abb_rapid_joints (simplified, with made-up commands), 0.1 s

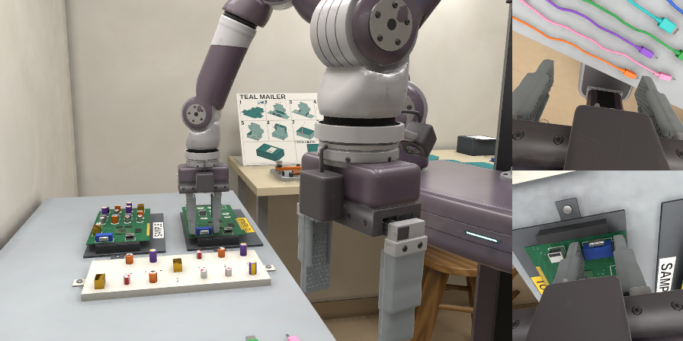R joints 39 23 27 105 0 24 -112, 333 -408 28, 0 0 -100, 96 -29 0, 36. L joints -6 15 19 103 0 43 6, 430 149 132, 0 0 -100, 0 -100 0, 94. Torso joints 653. Base. Camera 687 447 319, -47 -86 -19, -88 48 0
T_ROB_R: MoveAbsJ [38.8,23.1,27.3,105.3,0.4,24.4,-112.2], v10, fine, tool0;
T_ROB_R: g_MoveTo 35.7;
T_ROB_L: MoveAbsJ [-6.1,15.4,18.6,102.6,-0.1,43.4,6.2], v10, fine, tool0;
T_ROB_L: g_MoveTo 94.0;
Set_torso [652.8];
Set_base [0.0,0.0,0.0];

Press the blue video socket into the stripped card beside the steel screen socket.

T_ROB_R: MoveAbsJ [38.7,22.1,26.9,105.7,0.4,25.3,-112.1], v40, fine, tool0;
T_ROB_R: g_MoveTo 44.7;
Set_base [0.1,-0.1,0.0];
